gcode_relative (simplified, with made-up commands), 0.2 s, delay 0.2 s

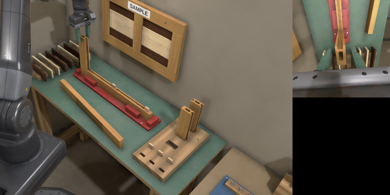R 614 68 236, 0 0 -100, -95 32 0, 44. Base. Camera -413 -644 973, 70 25 -66, 40 -91 8

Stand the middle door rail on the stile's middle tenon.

G91 G1 X-26.7 Y-36.6 Z8.7
